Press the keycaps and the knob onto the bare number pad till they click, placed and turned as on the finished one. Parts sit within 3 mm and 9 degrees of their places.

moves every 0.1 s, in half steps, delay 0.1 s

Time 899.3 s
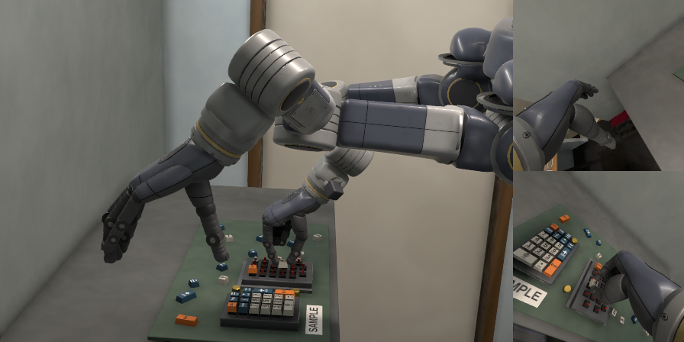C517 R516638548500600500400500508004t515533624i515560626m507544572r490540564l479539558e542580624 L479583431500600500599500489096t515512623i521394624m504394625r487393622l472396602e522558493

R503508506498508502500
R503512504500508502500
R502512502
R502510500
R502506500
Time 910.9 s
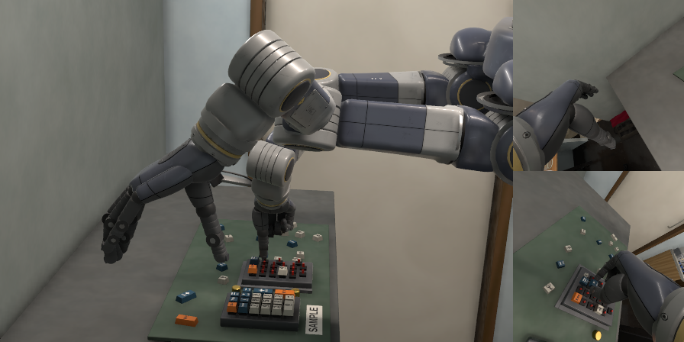C517 R507638558500600500508500600004t515532625i516560626m506544572r491541564l479539558e533568599 L479583431500600500599500489096t515512623i521394624m504394625r487393622l472396602e522558493

hold
hold
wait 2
R505504503500502500500e500494498
R507508503500504500500e499494496
R505510503e499492494
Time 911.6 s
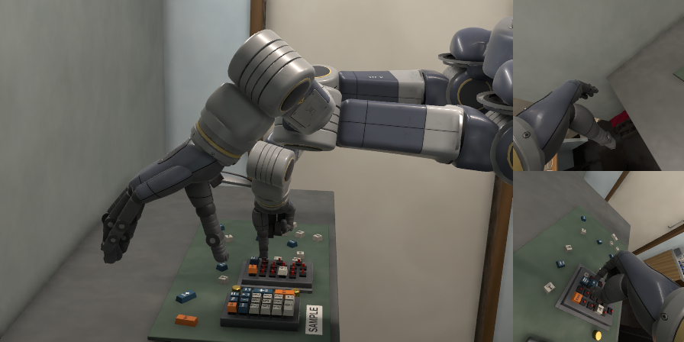C517 R508639559500600500509500600004t515532625i516560626m506544572r491541564l479539558e533567599 L479583431500600500599500489096t515512623i521394624m504394625r487393622l472396602e522558493

R502512502e499494492
R502508502e499492492
R502506502i500499500e499488492
R502500502t500501500e499486494
Rt500499500i500501500e500490498
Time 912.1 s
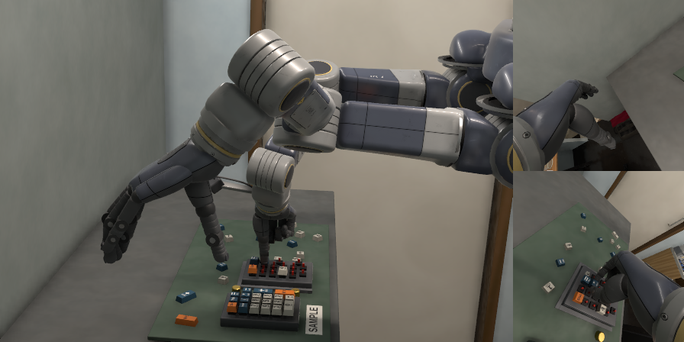C517 R508641559500600500510500600004t515533624i515560626m506544572r491541564l479539558e533564597 L479583431500600500599500489096t515512623i521394624m504394625r487393622l472396602e522558493

R502494502t500497500i500502500e499484496 Le500502502
R502490502t500496500i500504500e501478496
R500482500t500495500i499505500e501478496
R493480497500504500500t500497500i499505500m500500501r500500501l500500501e501484492
R478482492500512500500e500490480
